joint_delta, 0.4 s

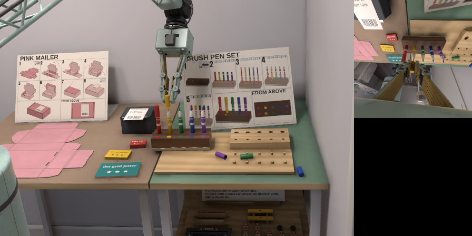R joints 21 67 61 -8 89 -10, 768 -344 970, -61 8 -79, -14 -99 0, 15. Torso joints 252. Base. Camera -761 -641 1519, 91 16 -38, 14 -99 -9

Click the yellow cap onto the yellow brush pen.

R500506499500495501486 B500500500
